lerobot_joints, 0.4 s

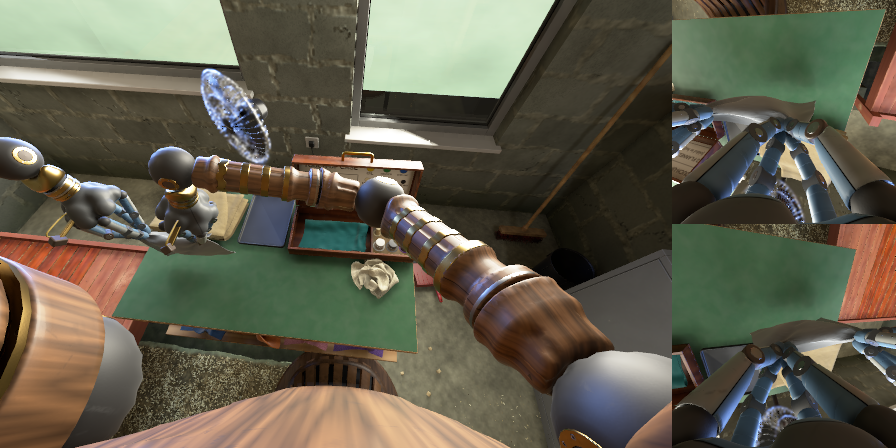R joints -20 62 -71 85 57 -87 51, 438 426 1073, 1 30 -95, 70 68 22, 0, tips 0 -9 181, 9 0 183, -3 6 182, -15 2 180. L joints 96 104 -116 109 114 -60 -46, 439 587 1072, 0 -29 -96, -71 68 -21, 0, tips 0 10 181, 10 0 182, -1 -8 183, -14 -3 179. Torso joints 478. Camera 102 9 1709, 53 3 -85, 7 -100 0
{"right_j1.pos": -19.9, "right_j2.pos": 62.3, "right_j3.pos": -70.8, "right_j4.pos": 85.4, "right_j5.pos": 57.4, "right_j6.pos": -87.3, "right_j7.pos": 51.1, "right_grip.pos": 0, "right_thumb_x.pos": 0.0, "right_thumb_y.pos": -9.5, "right_thumb_z.pos": 181.0, "right_index_x.pos": 8.5, "right_index_y.pos": 0.3, "right_index_z.pos": 182.9, "right_middle_x.pos": -2.9, "right_middle_y.pos": 6.4, "right_middle_z.pos": 182.3, "right_ring_x.pos": -15.3, "right_ring_y.pos": 1.7, "right_ring_z.pos": 180.4, "left_j1.pos": 95.8, "left_j2.pos": 103.5, "left_j3.pos": -116.4, "left_j4.pos": 109.2, "left_j5.pos": 114.5, "left_j6.pos": -59.7, "left_j7.pos": -45.8, "left_grip.pos": 0, "left_thumb_x.pos": 0.0, "left_thumb_y.pos": 10.4, "left_thumb_z.pos": 180.7, "left_index_x.pos": 9.6, "left_index_y.pos": 0.3, "left_index_z.pos": 182.3, "left_middle_x.pos": -1.3, "left_middle_y.pos": -8.4, "left_middle_z.pos": 183.1, "left_ring_x.pos": -13.6, "left_ring_y.pos": -2.7, "left_ring_z.pos": 179.2, "t1.pos": 477.9}

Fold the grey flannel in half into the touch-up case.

{"right_j1.pos": -13.6, "right_j2.pos": 62.4, "right_j3.pos": -71.5, "right_j4.pos": 93.4, "right_j5.pos": 58.9, "right_j6.pos": -91.9, "right_j7.pos": 52.1, "right_grip.pos": 0, "right_thumb_x.pos": 0.0, "right_thumb_y.pos": 19.5, "right_thumb_z.pos": 161.0, "right_index_x.pos": -36.5, "right_index_y.pos": 0.3, "right_index_z.pos": 150.9, "right_middle_x.pos": 0.1, "right_middle_y.pos": -36.6, "right_middle_z.pos": 151.3, "right_ring_x.pos": 23.7, "right_ring_y.pos": -0.3, "right_ring_z.pos": 152.4, "left_j1.pos": 94.0, "left_j2.pos": 106.6, "left_j3.pos": -115.0, "left_j4.pos": 115.8, "left_j5.pos": 113.8, "left_j6.pos": -56.7, "left_j7.pos": -38.1, "left_grip.pos": 0, "left_thumb_x.pos": 0.0, "left_thumb_y.pos": -5.6, "left_thumb_z.pos": 171.6, "left_index_x.pos": -13.3, "left_index_y.pos": -0.4, "left_index_z.pos": 168.3, "left_middle_x.pos": -0.3, "left_middle_y.pos": 15.7, "left_middle_z.pos": 170.0, "left_ring_x.pos": 4.4, "left_ring_y.pos": 0.4, "left_ring_z.pos": 169.1, "t1.pos": 476.1}
